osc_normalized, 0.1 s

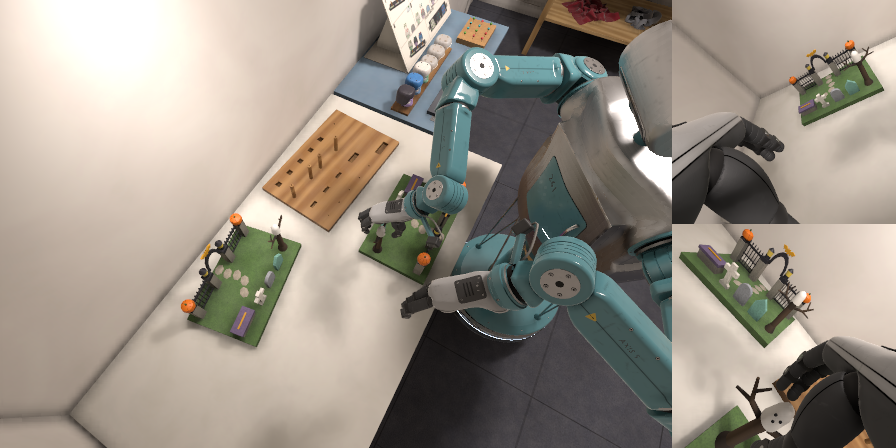R 599 19 140, 3 -1 -100, 94 -33 3, 55, tips 15 12 124, 22 82 125, 4 81 125. L 548 257 323, 0 0 -100, -100 0 0, 96, tips 15 12 123, 21 -106 124, 4 -106 125. Base. Camera 729 392 941, -2 -45 -89, -100 9 -2

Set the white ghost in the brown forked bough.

[0.000, 0.000, 0.006, 0.000, 0.000, 0.000, -0.13, 0.000, 0.000, 0.000, 0.000, 0.000, 0.000, 0.000, 0.000, 0.000, 0.000, 0.000, 0.000, 0.000, 0.000, 0.000, -1.00, 0.000, 0.000, 0.000, 0.000, 0.000, 0.000, 0.000, 0.000, 0.000, 0.000, 0.000, 0.000]
